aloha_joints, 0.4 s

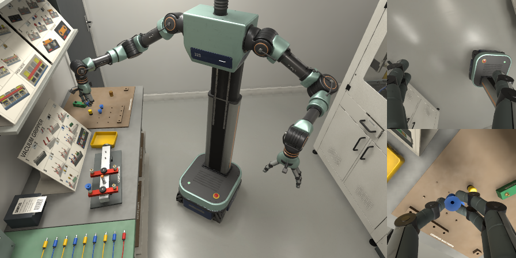R joints 12 55 67 -131 88 -100, 425 -644 147, -1 -7 -100, -15 -99 7, 12, tips 0 -16 145, 12 14 147, -12 12 146. L joints -13 64 100 -118 81 -81, 376 500 140, 0 0 -100, 0 -100 0, 126, tips 0 75 145, 12 -74 147, -12 -74 147. Torso joints 880. Base. Camera 1188 509 1046, -65 -37 -66, -50 86 1
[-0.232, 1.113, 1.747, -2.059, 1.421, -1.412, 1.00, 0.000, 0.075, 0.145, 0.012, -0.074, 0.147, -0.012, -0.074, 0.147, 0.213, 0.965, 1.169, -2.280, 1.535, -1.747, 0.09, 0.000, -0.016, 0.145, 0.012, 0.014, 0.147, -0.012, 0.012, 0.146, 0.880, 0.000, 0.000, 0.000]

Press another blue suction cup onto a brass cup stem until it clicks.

[-0.236, 1.117, 1.745, -2.054, 1.415, -1.412, 1.00, 0.000, 0.075, 0.145, 0.012, -0.074, 0.147, -0.012, -0.074, 0.147, 0.210, 0.966, 1.174, -2.279, 1.537, -1.743, 0.00, 0.000, -0.007, 0.142, 0.012, 0.006, 0.144, -0.012, 0.006, 0.144, 0.880, 0.030, 0.024, 0.169]
